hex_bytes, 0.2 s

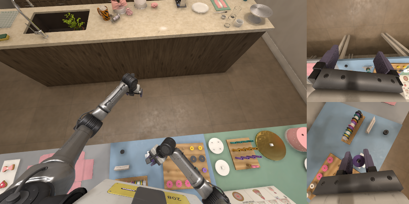R -13 752 -96, -54 69 -48, -66 0 75, 31. L -142 730 353, 0 100 0, 99 0 -15, 94. Base. Camera 1002, 0 93 36, 100 0 0

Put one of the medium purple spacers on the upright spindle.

7EE80485C800800800B7D800800800800800800000800800800
